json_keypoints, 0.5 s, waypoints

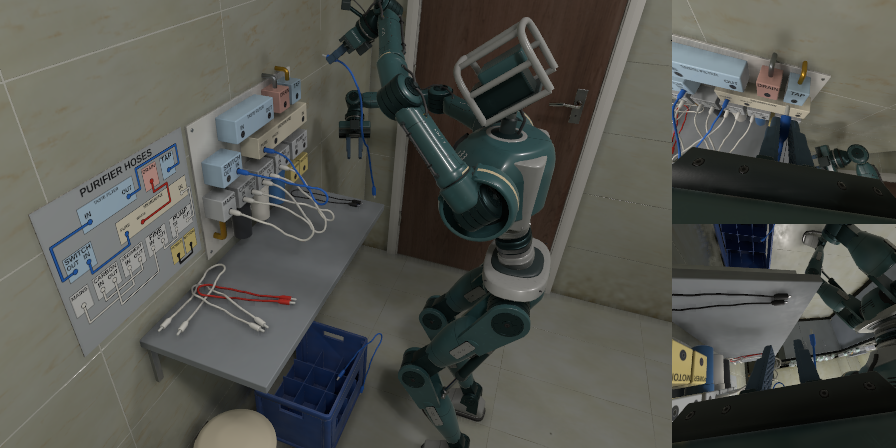R 521 -218 992, -29 69 -67, -93 -36 2, 28. L 539 -60 1363, 75 1 -67, 1 -100 0, 13. Base. Camera -28 1268 1763, 32 -77 -56, -92 -39 1
{"right": {"points": [555.7, -300.6, 1072.3, 543.6, -209.3, 991.8, 499.1, -226.7, 992.9]}, "left": {"points": [449.8, -60.9, 1443.5, 539.4, -76.6, 1363.5, 539.1, -43.9, 1363.4]}, "base": [0.0, 0.0, 0.000]}

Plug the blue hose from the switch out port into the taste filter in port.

{"right": {"points": [557.1, -297.3, 1072.0, 545.2, -206.1, 991.4, 500.7, -223.4, 992.5]}, "left": {"points": [449.7, -61.0, 1446.7, 539.4, -70.3, 1366.9, 539.2, -50.3, 1366.8]}, "base": [0.1, 0.2, 0.000]}
